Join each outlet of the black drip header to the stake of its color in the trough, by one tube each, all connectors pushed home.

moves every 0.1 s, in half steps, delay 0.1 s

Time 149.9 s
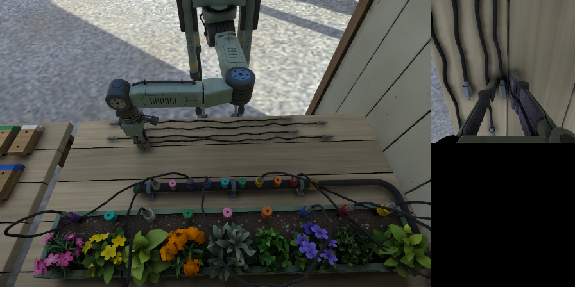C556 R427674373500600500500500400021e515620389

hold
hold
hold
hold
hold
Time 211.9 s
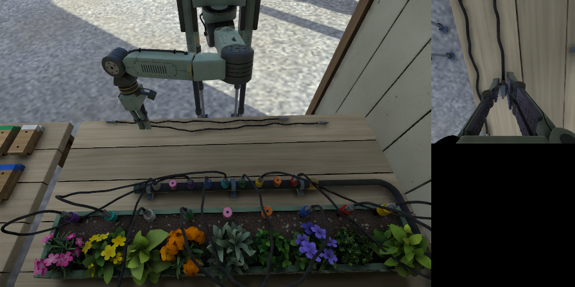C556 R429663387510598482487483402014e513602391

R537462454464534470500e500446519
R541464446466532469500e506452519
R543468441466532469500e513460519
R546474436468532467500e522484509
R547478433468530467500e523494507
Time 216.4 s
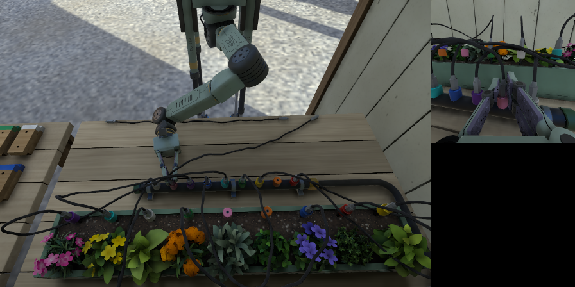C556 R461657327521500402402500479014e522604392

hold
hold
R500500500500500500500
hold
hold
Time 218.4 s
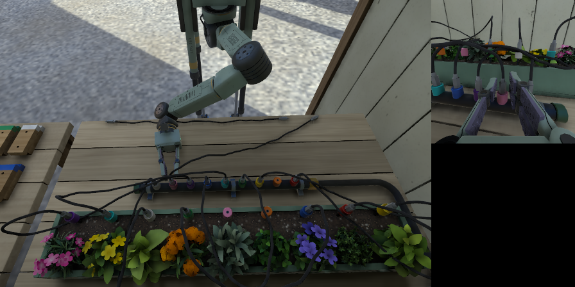C556 R460655332513503401401496487024e524603393

R505490539511544520500e626508554
R507486540510546518500e629500570
R510482543510548516500e624492587
R514480542509548514500e623504600
R520482540506546513500e610508606
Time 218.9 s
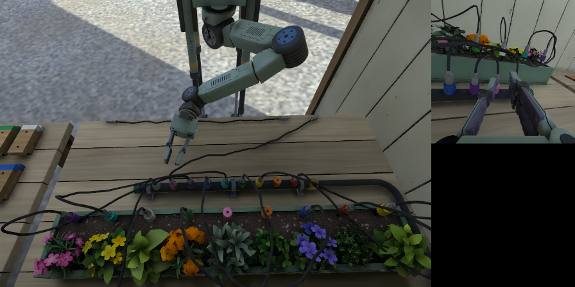C556 R462652342476511404404482521024e555601409

R524480538504544511500e594504608
R524480540505542509500e581510610
R527480537504540505500e573526608
R531482536501538504500e565546605
R534482533501536502500
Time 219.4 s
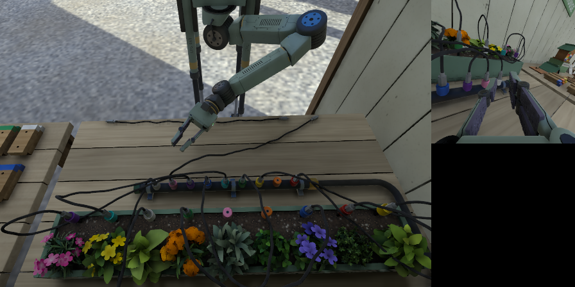C556 R469646353438512422423471557024e579604437

R536482532501532502500
R536484530500528500500
R539484529500526500500
R542482530497526499500
R547482533497526497500
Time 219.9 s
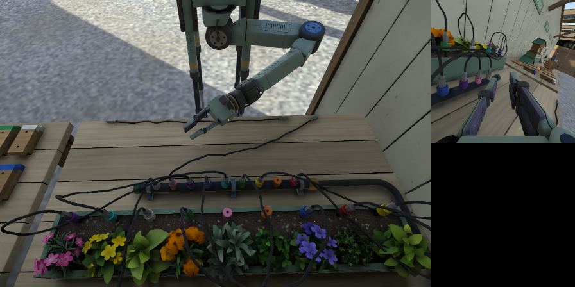C556 R478642362420512442441471575024e590624461

R555480538498528494500
R565478543497530492500
R581476551496530489500
R593476555495530485500
R605474560493530479500e503484541
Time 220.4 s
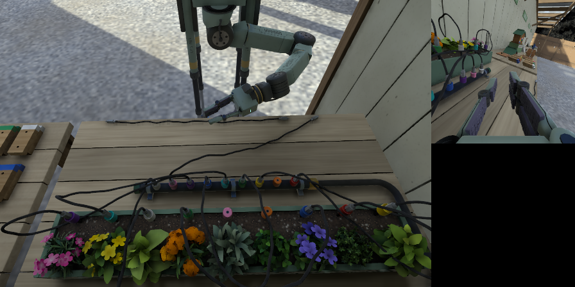C556 R496636374409518463460477589024e590642475

R612476561494528475500e505468540
R618480561497524472500e505456540
R622486560498518469500e503448539
R620490556497514465500e501444540
R621494552498512463500e500438536
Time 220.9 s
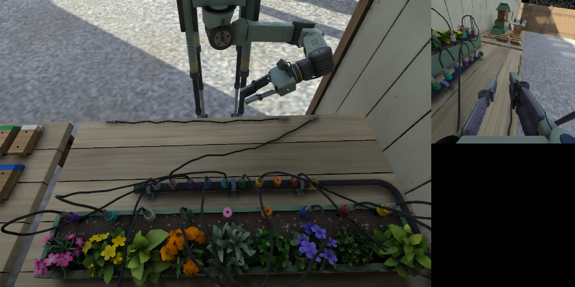C556 R527631391410540480474489596024e590634488

R627500550502508457500
R627504546505504454500
R620510537507498451500
R614516531507496451500e489436525
R604522522511492450500e489434516
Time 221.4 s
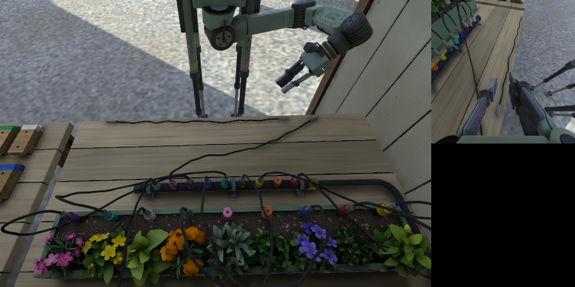C556 R560633403433573485475497597024e589619496

R593526513512490449500e488436508
R586528505513488451500
R577530497516486452500
R568534490516484454500
R556534485515482457500
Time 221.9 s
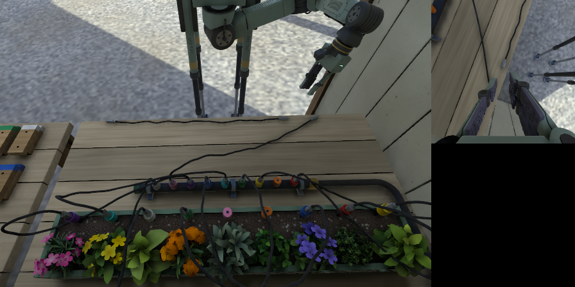C556 R584640406471595491463498593024e586604499

R542530481512484462500e496472476
R535528480512484466500e500482468
R526526478509488478500
R521524482504494488500
R514518487
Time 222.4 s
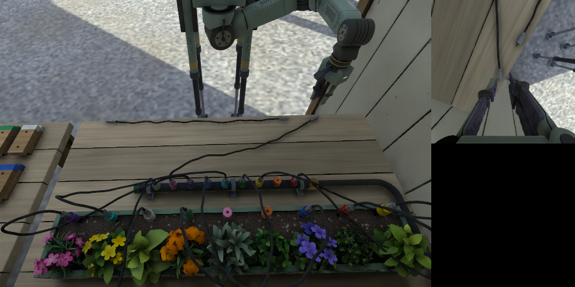C556 R594648402499600500451499587024e586597492

R508508491
R503504495
hold
hold
hold
R500526500
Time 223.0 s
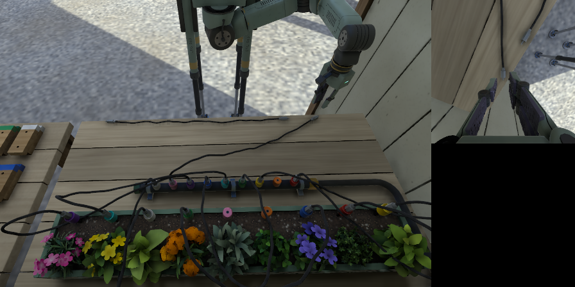C556 R595650400500600500451500587024e586598489

R499554498
R499572498500502500500
R499576498
R500568500
R500552500
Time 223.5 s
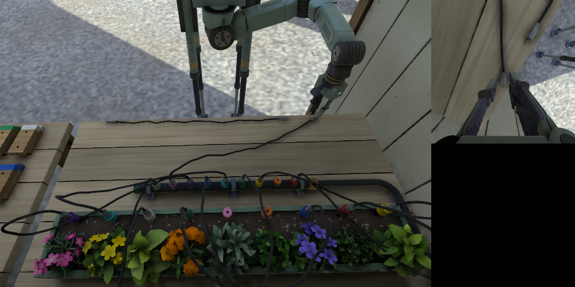C556 R595664400500600500451500587024e588604490

R500536500
R500528500
R500516500
R500508500
hold
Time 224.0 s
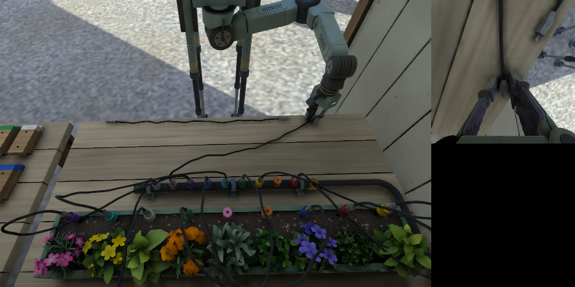C556 R595673400500600500451500587024e589609490

R500502500
hold
hold
R500500500500500500476
hold
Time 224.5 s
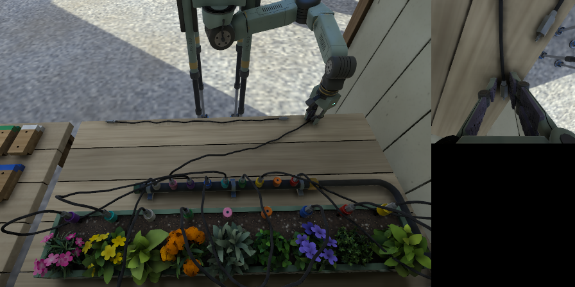C556 R595674400500600500451500587024e589609490

hold
hold
hold
hold
hold
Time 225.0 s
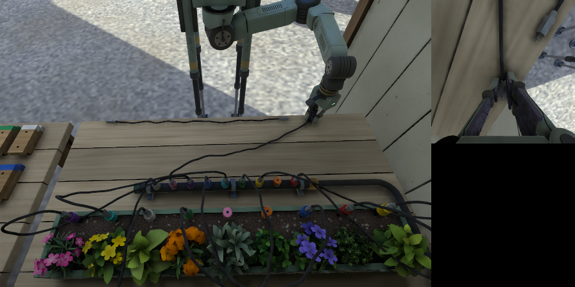C556 R595674400500600500451500587013e589609490

hold
R500496500
R497480499
R494460496499500503500
R486436490498500511500
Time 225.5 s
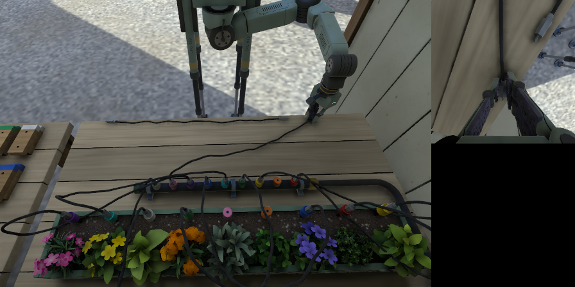C556 R595672400500600500451500587012e589608490

R479416482496498520500
R469400470494498534500
R463398464494498544500
R459404461493496549500
R459412461496496550500
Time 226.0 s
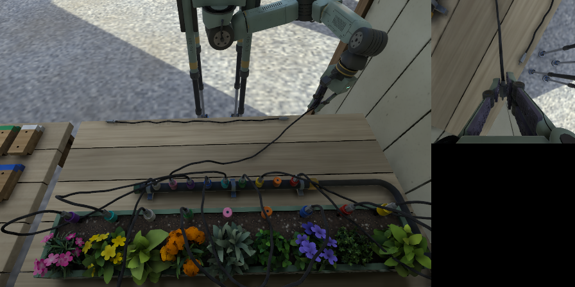C556 R588647393473596495451491587012e589604484

R456414456496496552500
R454414452496494550500
R448410446494492551500
R442408441494490551500
R435408433496490550500e493504443
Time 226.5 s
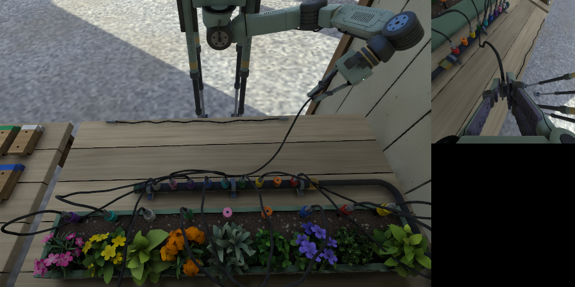C556 R575623380433574488454473585012e589607470

R432408430497490547500
R428408425498488545500
R428412423500486544500
R424416418500486544500
R423422416501484540500
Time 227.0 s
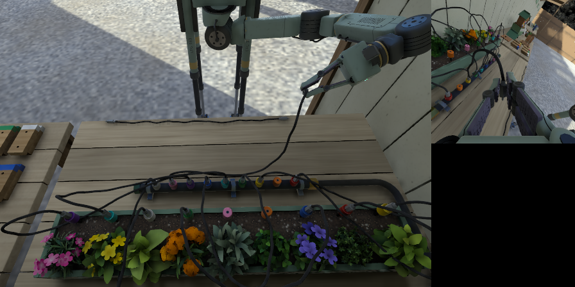C556 R557598361411541479461456581012e586608455

R422428414504482537500
R420432413506480536500e486500465
R419438409507476533500
R420446407508472529500
R416456402506468525500
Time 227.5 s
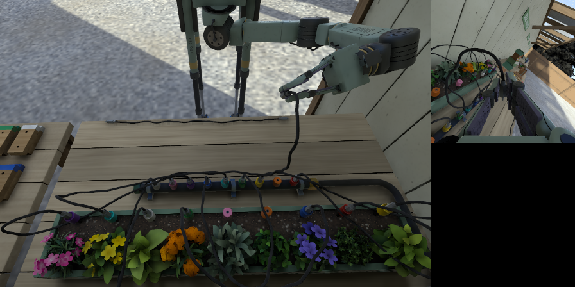C556 R536580338408514464463441572012e582608443

R418470401506464519500
R426488407506460511500
R434508412504456501500
R447532425501452491500
R460552438496452482500
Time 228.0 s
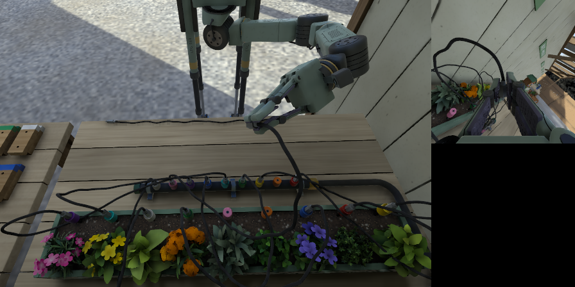C556 R516576313424507436448434554012e578602436

R473570450487456475500
R478584461480464471500
R481604468473472463500
R483620474466478457500
R483620482464484457500
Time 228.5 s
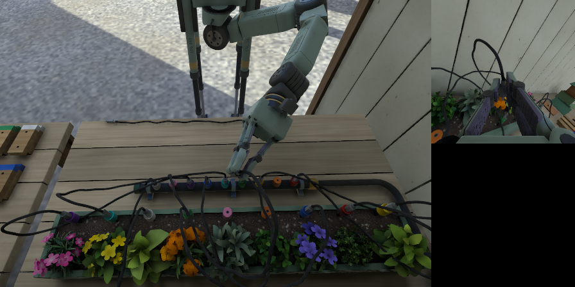C556 R509597301452510413418460541012e574589439

R485612488468488460500e487512467
R486596490473492465500
R487580492480494471500e495536468
R491564492488498483500e504548475
R496548493e505540484
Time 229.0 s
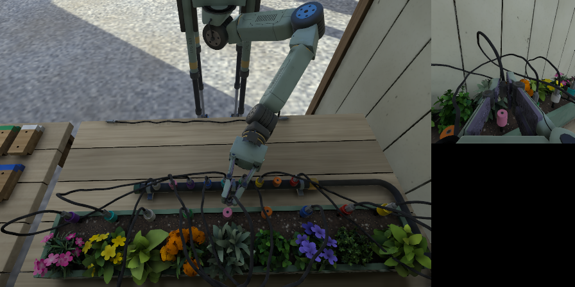C556 R505623298461500408408499539012e571594431

R498528494e503524490
R499514498e501512496
Re499504498
hold
hold
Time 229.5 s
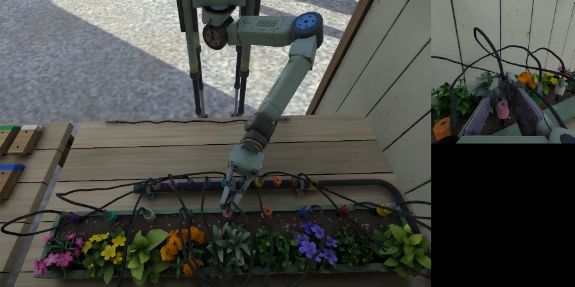C556 R505629297461500408408500539012e572601428

hold
R499506498
R499512498
R499518498
R500518500
R501520502
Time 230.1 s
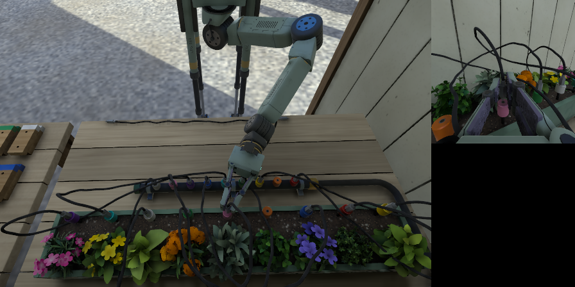C556 R505631297461500408408500539012e572602428

R501520502
R501524502
R500532500
R500536500
R500540500
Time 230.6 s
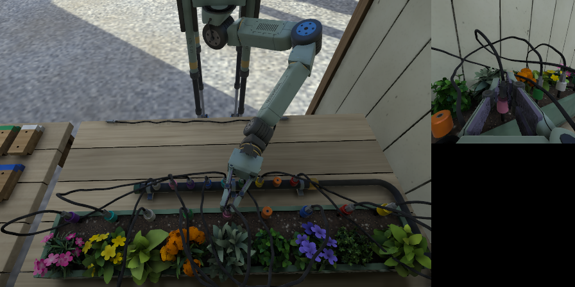C556 R505633297461498408408500539012e573606427

R502548499
R502554499508500497500
R502554499
R502550499
R502532499
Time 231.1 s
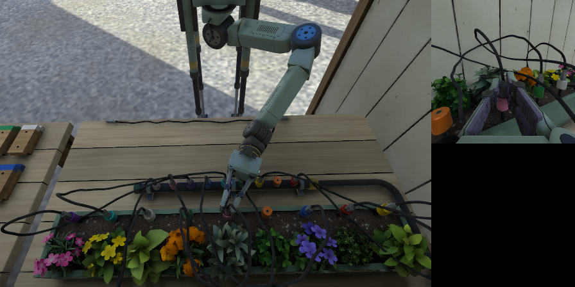C556 R505635297461495408408501539012e574609426

R502520499
R502508499
R500498500
R501496502
hold
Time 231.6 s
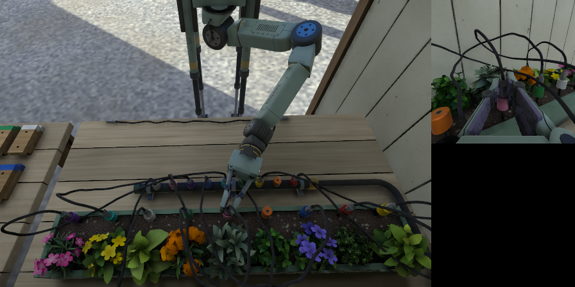C556 R505635297461499408408500539012e573606427

hold
R500498500
hold
hold
hold
R500500500
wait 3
R500500500500500500511
hold
hold
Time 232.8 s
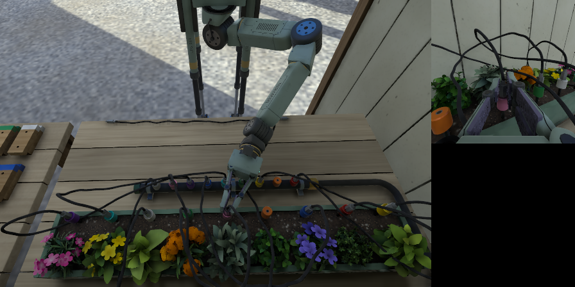C556 R505635297461500408408500539013e573605427

hold
R501498504
R508486516
R512470530502502499500
R515444537507506496500
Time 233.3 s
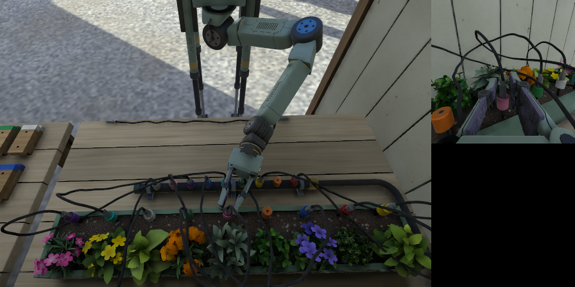C556 R506633299461500408408500539023e573603428

R515420539512512492500
R512400534514516487500
R512388528514518485500
R512386528513520483500
R514394529513520481500
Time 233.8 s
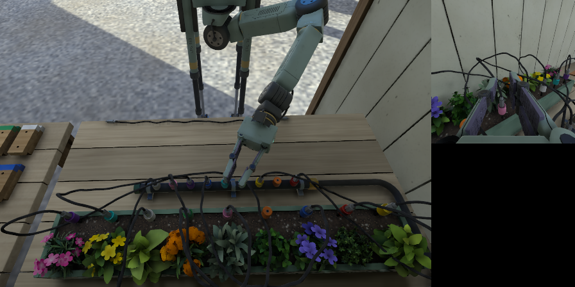C556 R509611308452514413413504549023e576590442

R517404532512520479500
R522414539514520478500
R528426552513522477500e502498506
R536440564512524473500e506508504
R550464578515524470500e510514509
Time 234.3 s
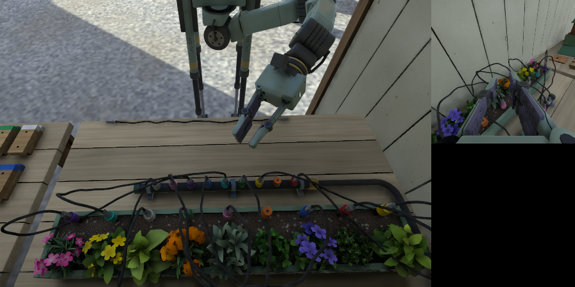C556 R515585319442534426425513565024e577588447

R559484592516526467500
R565506605516526467500
R564528607516524467500e519510542
R566548608516522467500e524524545
R564560603515520470500e522522552
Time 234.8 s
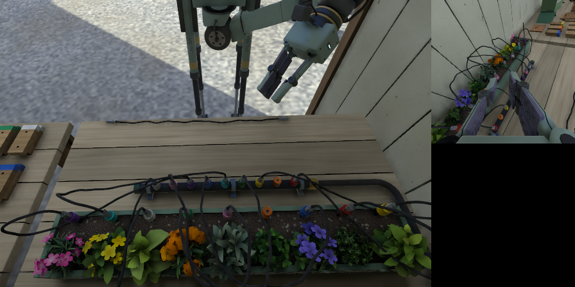C556 R529582341441558444444522580024e581589455

R559568600516520471500e518514559
R557572599516520471500
R558582596518518471500
R557588593518518471500
R554594590517518469500
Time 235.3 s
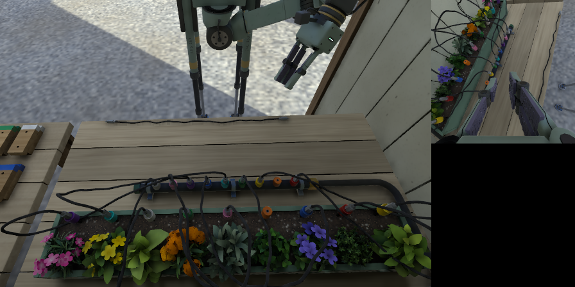C556 R547600372453581464467523592024e586595472

R548596585517516469500e503514560
R547604581519516468500e495496565
R542604574521516468500
R536602564520514466500
R527594548519514468500
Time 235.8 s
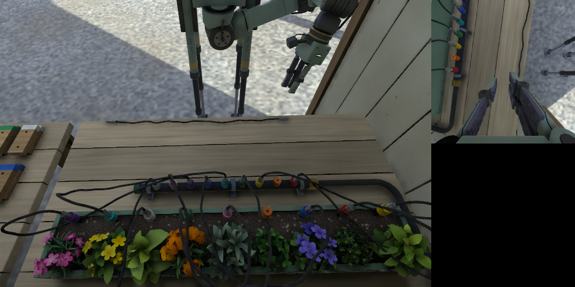C556 R560626394475595483487514598024e586598489

R515580533518512471500
R509568520516510473500
R503550508511506482500
R498536501507502489500
R497522497
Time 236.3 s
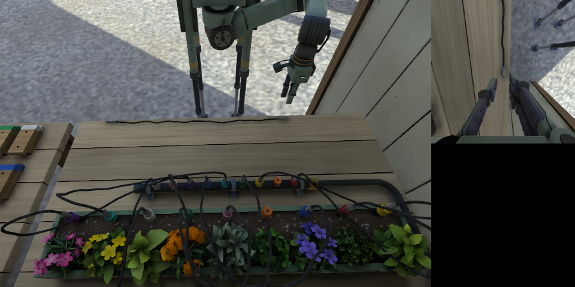C556 R564647402498600499499501600024e586598490

R499512496
hold
R500500500
hold
hold
R500526500e503508501
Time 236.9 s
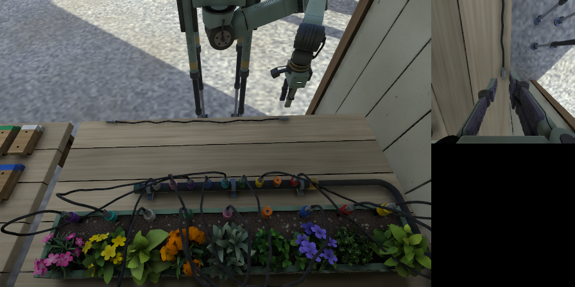C556 R563650402500600500499500600024e586598489

R497554499500502500500e506520500
R497574499e508528499
R497578499
R498566501
R499552503
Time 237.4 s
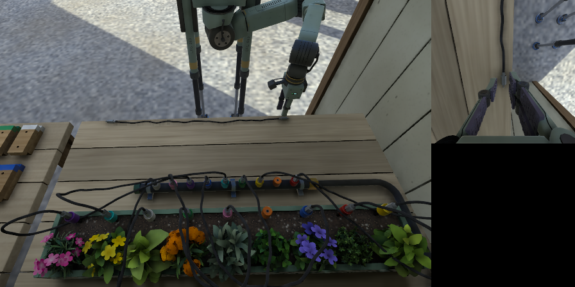C556 R563664402500600500500500600023e588604488

R500538500
R500524500
R500516500
R500508500
R500504500
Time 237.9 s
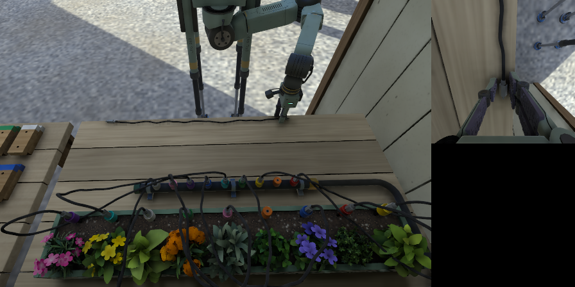C556 R563674402500600500500500600023e589608488

hold
hold
R500500500500500500477
hold
hold
hold
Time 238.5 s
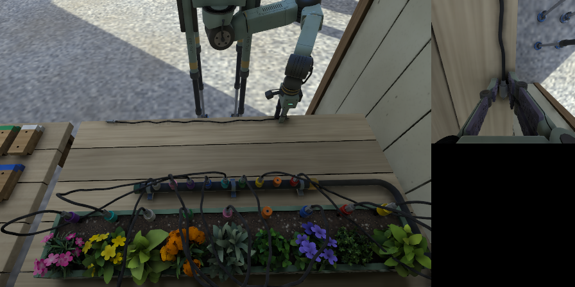C556 R563674402500600500500500600019e589608488

hold
hold
hold
hold
R500496500
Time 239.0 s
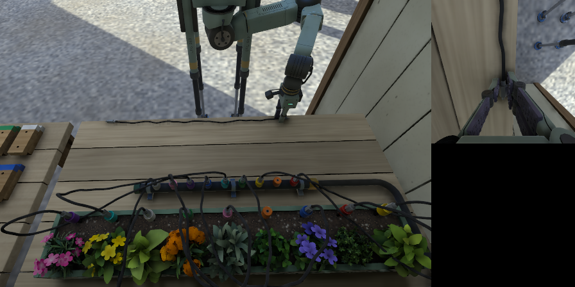C556 R563674402500600500500500600014e589608488

R500480500501500502500
R501462497501502504500
R504440494506508513500
R505422490512512523500
R507414483514510535500
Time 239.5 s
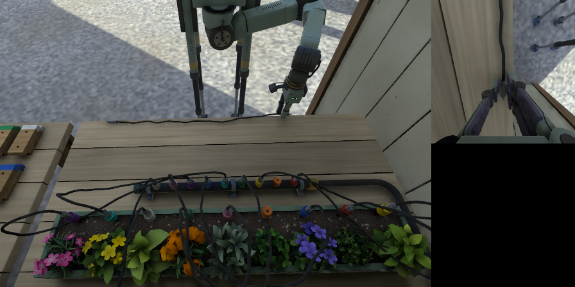C556 R564664401494600503504497600014e589606488

R506410475517506543500
R504408463515496544500
R502406449512484542500e491466436
R496414438507472540500e488464445
R490428434502464537500e493486454
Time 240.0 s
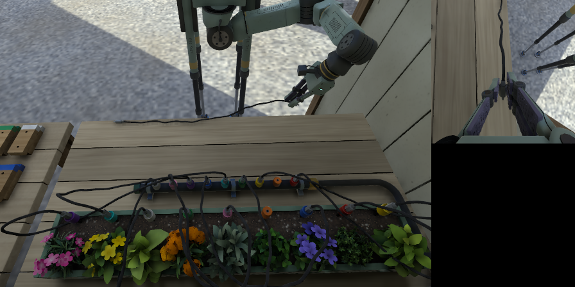C556 R565639391456589513502487599014e588602474

R486450433496460531500e500508475
R484466434493456528500e504516499
R479482437487454523500e508520516
R479496439484452520500e510524530
R478506442481454519500e511530539
